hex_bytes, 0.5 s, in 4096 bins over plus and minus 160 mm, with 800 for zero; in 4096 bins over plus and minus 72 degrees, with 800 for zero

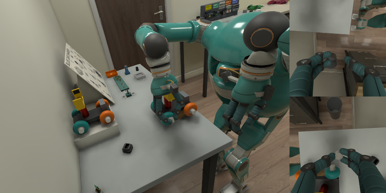R 31 364 412, 9 96 -25, -92 -1 -39, 9, tips 0 -13 144, 12 13 146, -12 13 146. L 212 336 319, 0 100 0, 92 0 40, 30, tips 0 24 146, 12 -23 147, -12 -23 147. Base. Camera 489, -9 54 84, 99 16 0

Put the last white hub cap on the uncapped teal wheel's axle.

5058CB428803A347F9FFF800800800800800800800800800800800800800800800C28800800800800800800800800800800800800
